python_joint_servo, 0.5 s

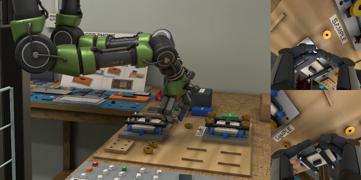R joints -28 2 94 25 -62 141, 470 38 61, 2 4 -100, -47 -88 -5, 20, tips 0 -19 129, 12 18 130, -12 18 130. L joints 2 -12 110 31 -67 131, 442 175 63, 4 -3 -100, 73 -68 5, 2, tips 0 11 129, 12 -8 130, -12 -8 131. Torso joints 731. Base. Camera 669 -1224 411, -25 95 -20, 97 26 3
right.servo_j([-0.491, 0.040, 1.648, 0.442, -1.075, 2.464])
right.gripper.move(0.020)
right.move_thumb(0.000, -0.019, 0.129)
right.move_index(0.012, 0.018, 0.130)
right.move_middle(-0.012, 0.018, 0.130)
left.servo_j([0.031, -0.217, 1.914, 0.543, -1.168, 2.283])
left.gripper.move(0.002)
left.move_thumb(0.000, 0.011, 0.129)
left.move_index(0.012, -0.008, 0.130)
left.move_middle(-0.012, -0.008, 0.131)
torso.move(0.731)
base.move(0.000, 0.000, 0.000)

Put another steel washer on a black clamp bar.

right.servo_j([-0.607, 0.352, 1.221, 0.519, -1.006, 2.324])
left.servo_j([-0.384, -0.445, 2.083, 0.333, -0.953, 2.644])
left.gripper.move(0.000)
left.move_thumb(0.000, 0.006, 0.126)
left.move_index(0.012, -0.005, 0.129)
left.move_middle(-0.012, -0.005, 0.129)
